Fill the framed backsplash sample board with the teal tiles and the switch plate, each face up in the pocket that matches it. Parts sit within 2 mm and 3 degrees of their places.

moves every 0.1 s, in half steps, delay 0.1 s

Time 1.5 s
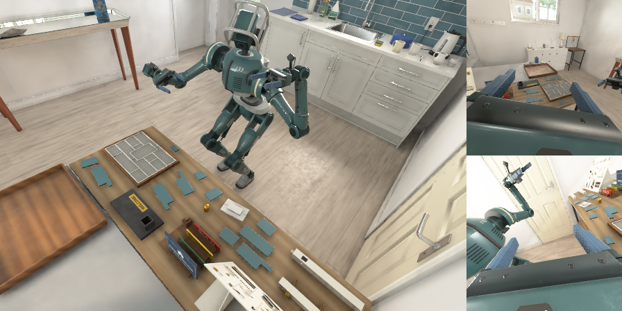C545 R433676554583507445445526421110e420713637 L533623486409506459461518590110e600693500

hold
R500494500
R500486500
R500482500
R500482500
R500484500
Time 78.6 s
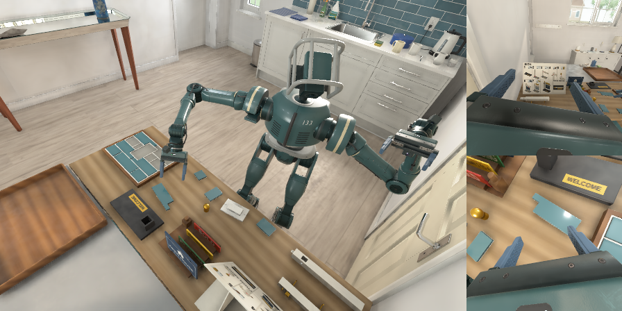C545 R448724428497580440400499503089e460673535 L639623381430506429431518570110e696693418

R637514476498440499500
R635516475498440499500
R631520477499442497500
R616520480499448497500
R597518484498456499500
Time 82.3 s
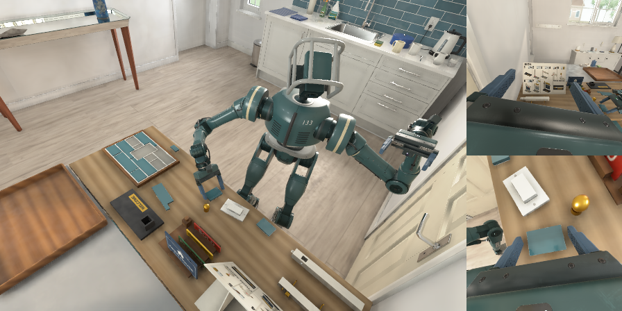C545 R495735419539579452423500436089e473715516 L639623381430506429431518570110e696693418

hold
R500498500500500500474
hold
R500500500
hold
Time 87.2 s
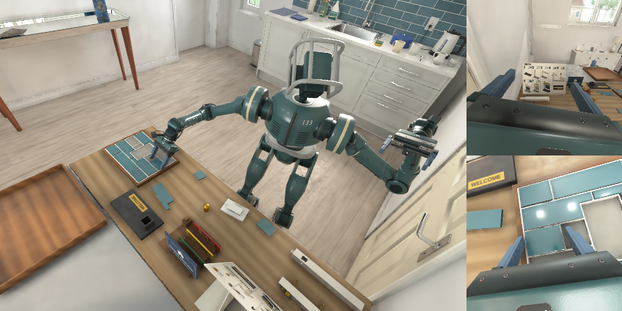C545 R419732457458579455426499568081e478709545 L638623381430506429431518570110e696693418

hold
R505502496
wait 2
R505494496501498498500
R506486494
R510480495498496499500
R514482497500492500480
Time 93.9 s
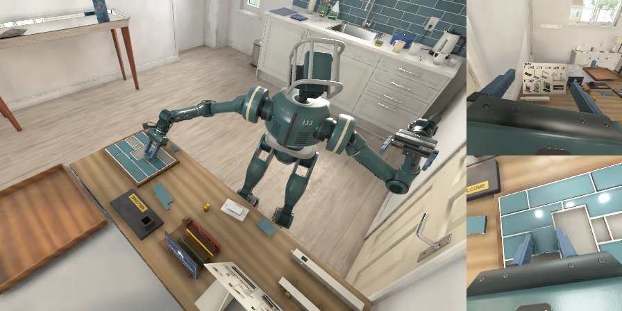C545 R408728468460580455426501567045e477705548 L639623381430506429431518570110e696693418

hold
R502504501503500499500
R503508499
R500510500
R500510500
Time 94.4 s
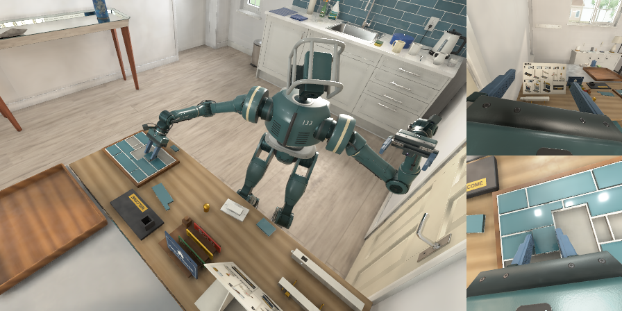C545 R408730467460580456426500567045e476705548 L639623381430506429431518570110e696693418

R500508500
hold
hold
hold
R500500500500500500510
R500500500500500500507
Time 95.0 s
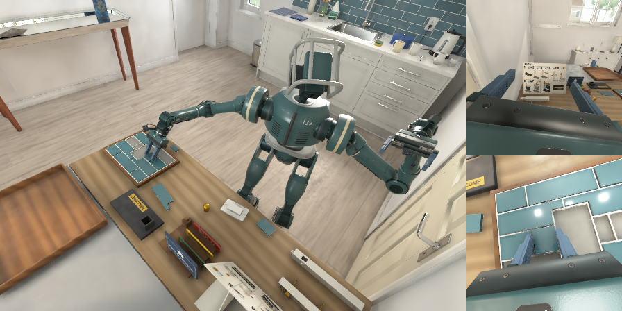C545 R408731467460580456426500567045e477706548 L639623381430506429431518570110e696693418

hold
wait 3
R500494500
R503486499
R508482495
R518482490500498500531
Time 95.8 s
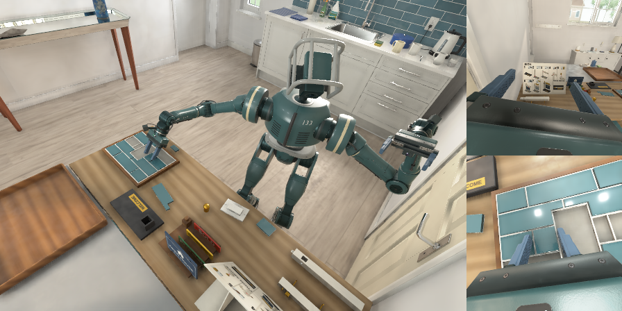C545 R408730467460580456426500567052e476705548 L639623381430506429431518570110e696693418

R541484476500496500500
R564484462500496500500
R586488447499496502500
R602488438499494502500
R612490433498492499500
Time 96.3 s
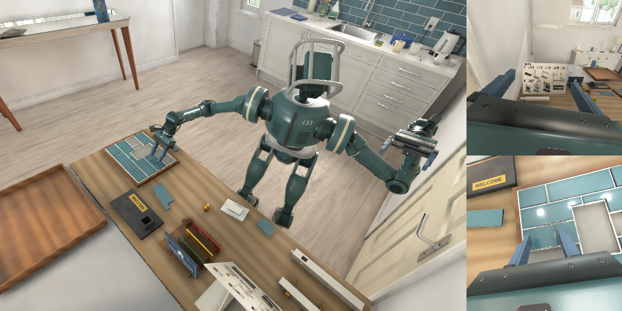C545 R421726460461580455424499565057e476705547 L639623381430506429431518570110e696693418

R612492433498492499500
R611496434498492499500
R611496434499492502500e482508449
R612498433499492502500e485522432
R613498431498494499500e493536416
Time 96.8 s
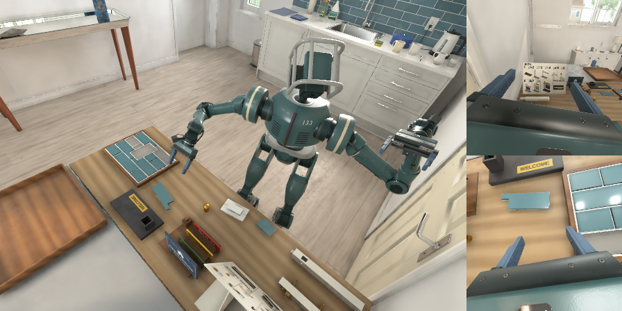C545 R450724442463579452420499560083e472705539 L639623381430506429431518570110e696693418

R612500433498494499500e507546405
R612502433498492499500e518550398
R612504433498492499500e513532398
R613506431498492499500e500504397
R612510433498492499500e495484398
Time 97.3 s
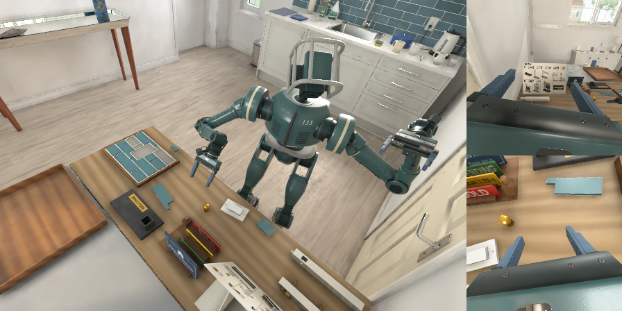C545 R479724424466579449417500556083e473715514 L639623381430506429431518570110e696693418

R614514434498492499500e499476394
R613516435498492499500e506470391
R610516436500492500500e513464391
R595516445500494500500e519466404
R579516455500494500500e522470422
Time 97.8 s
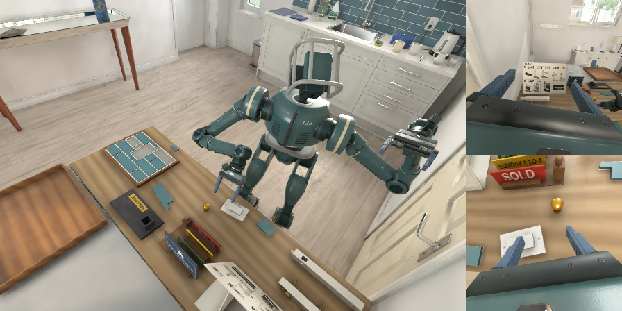C545 R508727407468578446414500550083e474709486 L639623381430506429431518570110e696693418

R554516470e516480451
R530512481e507486474
R511508493499498497500e499488490
R504506498e494490499
Re496492500
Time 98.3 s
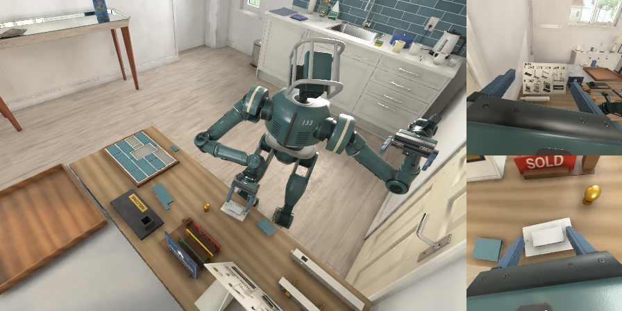C545 R520730399469578445412500548083e478704473 L639623381430506429431518570110e696693418

hold
hold
hold
R496502500
R490504496e496488500
R488508493500502500500e491482499
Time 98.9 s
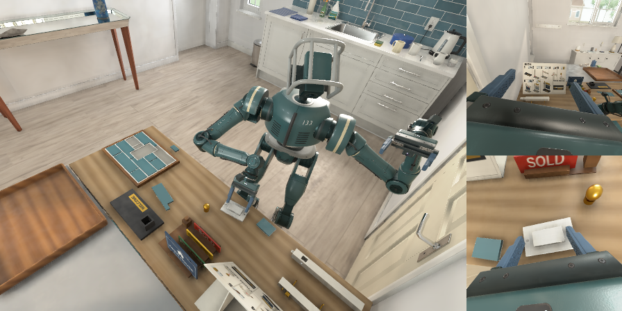C545 R520731399470578444412500548083e477703474 L639623381430506429431518570110e696693418

R490510494e491484499
R495514497e496496502
R498512499e502502501
R500510500e501502503
hold
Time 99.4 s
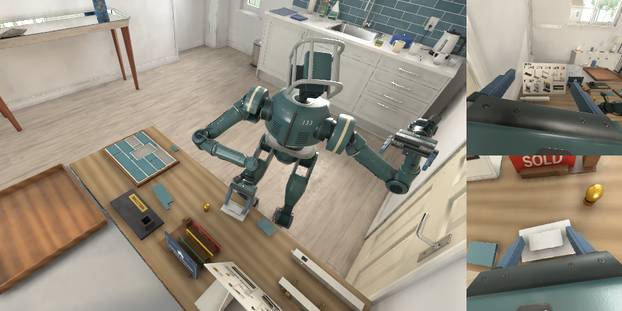C545 R518734398470578445413500549083e475700474 L639623381430506429431518570110e696693418

R500502500
hold
R500500500500500500474
hold
hold
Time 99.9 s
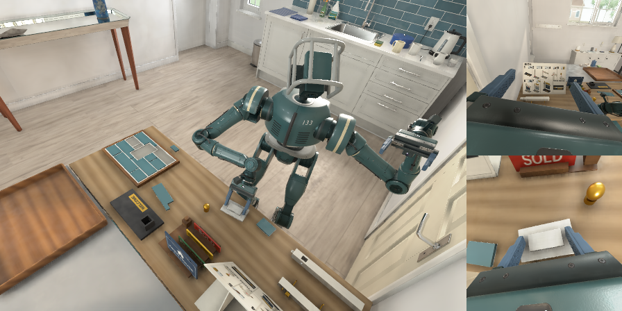C545 R518734398470578445413500549075e475700474 L639623381430506429431518570110e696693418

hold
hold
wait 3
R500484500
R499466502
R494458506500504500500
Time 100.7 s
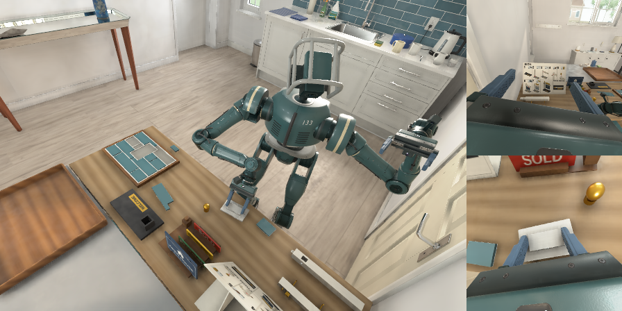C545 R518733398470578445413500549066e475700474 L639623381430506429431518570110e696693418

R483460513500508500500e485468498
R457462528500518500500e472456511
R434464542500526500500e462448528
R413470557500536500500e458450545
R397472568502542501500e454444559
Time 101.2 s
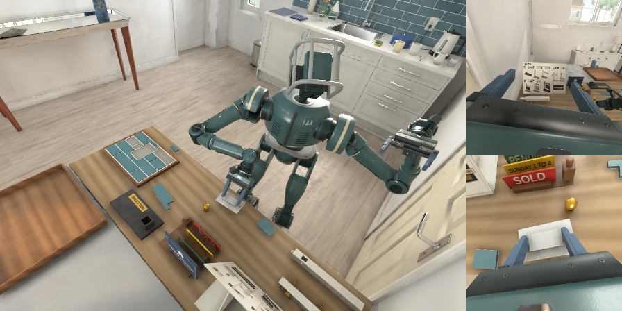C545 R510723404463577448419501558066e470691476 L639623381430506429431518570110e696693418

R390478571503546499500e458454568
R389482573501548498500e466470575
R389486573500548500500e472482579
R389492573500546500500e479484581
R389496573502546501500e482482578
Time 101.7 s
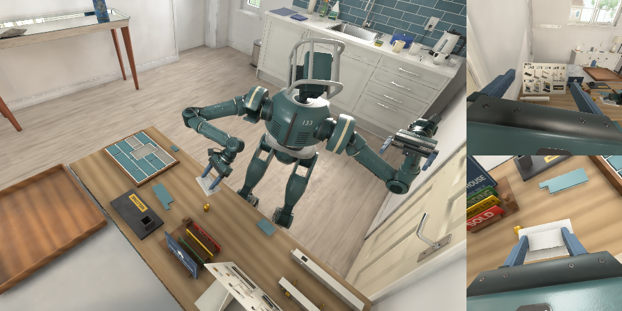C545 R482717422446578467449501586066e460681495 L639623381430506429431518570110e696693418

R388498575502548501500
R392498572500546500500
R391500574500548500500
R391500574500548500500
R391502574500546500500
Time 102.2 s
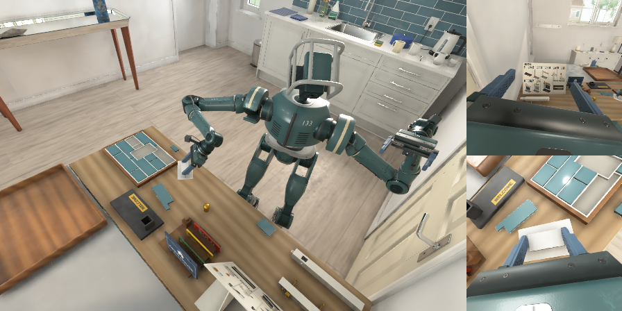C545 R453717442438578493489500599066e457677514 L639623381430506429431518570110e697693418

R392506572500546500500
R391510574502546501500
R394514573501546503500
R393516575499546502500
R395520572500546500500e501490510
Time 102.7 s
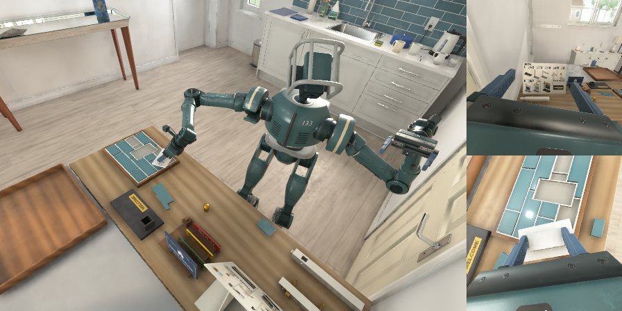C545 R425719461440578519531500595066e458675526 L639623381430506429431518570110e697693418

R399522569500544500500e499494497
R409522559499538502500
R425522550500532500500
R450518532500522500500
R472516518500512500500
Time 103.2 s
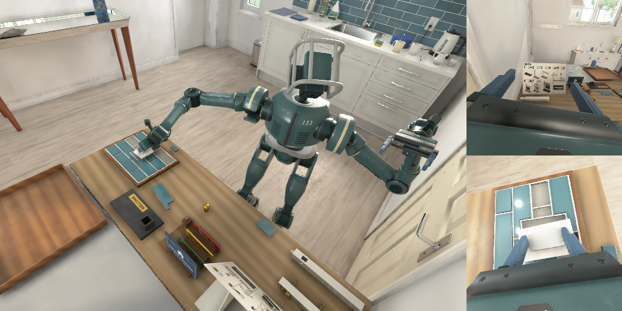C545 R400724479452578540564500577066e458675525 L639623381430506429431518570110e696693418

R490512505
hold
R501502498
R501502498
hold
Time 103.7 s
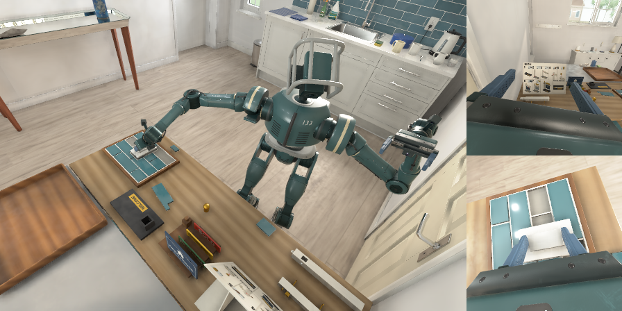C545 R397727481454578542568500574066e458675524 L639623381430506429431518570110e696693418

hold
R498506499
R497510498503500499500
R498512499
R501510498
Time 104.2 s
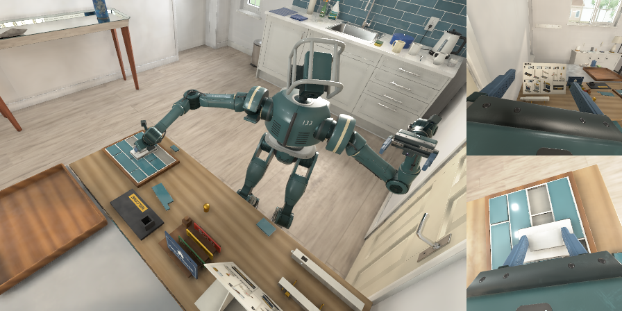C545 R396728481454578543568500574066e458676523 L639623381430506429431518570110e696693418

R500510500
R500512500
hold
hold
hold
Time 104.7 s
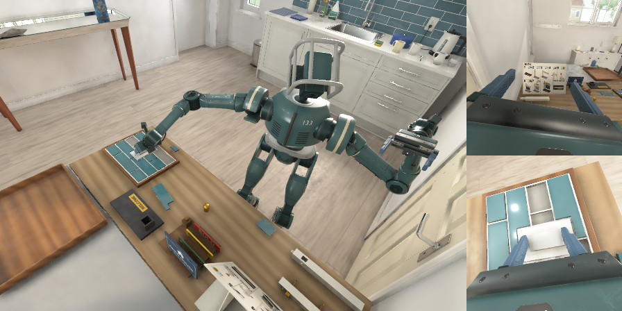C545 R396730481453577543568500574066e458677522 L639623381430506429431518570110e696693418

R500504500501500498510
hold
hold
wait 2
R500498500
hold
